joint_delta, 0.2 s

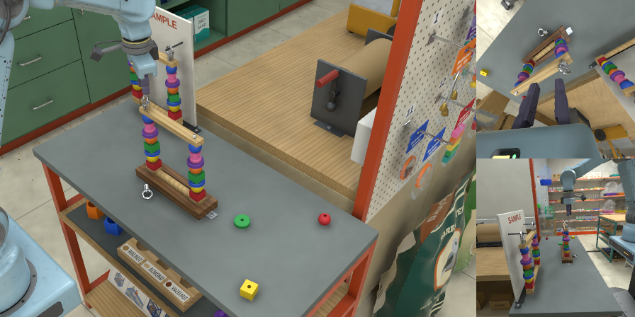R joints -19 23 -10 96 -16 72 10, 546 94 315, 0 0 -100, 40 92 0, 26. Torso joints 577. Camera -66 -765 963, 57 51 -65, 68 -73 2

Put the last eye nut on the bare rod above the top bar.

R509465512566504460458515
